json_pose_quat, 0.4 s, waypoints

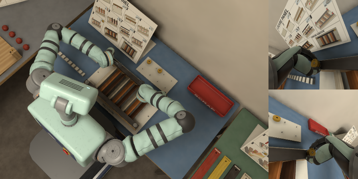R 457 -181 908, 0 0 -100, 78 -63 0, 20, tips 14 23 104, 20 56 105, 6 56 104. L 458 184 908, 0 0 -100, -81 -59 0, 21, tips 11 -22 104, 20 -55 105, 5 -55 104. Base. Camera 6 -306 2305, 27 18 -95, 67 -74 5
{"right": {"position": [0.457, -0.181, 0.908], "rotation": [0.001, -0.903, -0.430, 0.002], "gripper": 0.020, "thumb": [0.014, 0.023, 0.104], "index": [0.020, 0.056, 0.105], "middle": [0.006, 0.056, 0.104]}, "left": {"position": [0.458, 0.184, 0.908], "rotation": [0.001, 0.892, -0.453, 0.001], "gripper": 0.021, "thumb": [0.011, -0.022, 0.104], "index": [0.020, -0.055, 0.105], "middle": [0.005, -0.055, 0.104]}, "base": [0.000, 0.000, 0.000]}

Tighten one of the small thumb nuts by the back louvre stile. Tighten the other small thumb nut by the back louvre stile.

{"right": {"position": [0.458, -0.182, 0.909], "rotation": [0.000, -0.989, -0.147, -0.001], "gripper": 0.005, "thumb": [0.014, 0.038, 0.100], "index": [0.019, 0.049, 0.103], "middle": [0.005, 0.049, 0.103]}, "left": {"position": [0.459, 0.185, 0.908], "rotation": [0.002, 0.724, -0.690, -0.001], "gripper": 0.005, "thumb": [0.014, -0.038, 0.099], "index": [0.019, -0.048, 0.103], "middle": [0.005, -0.048, 0.102]}}
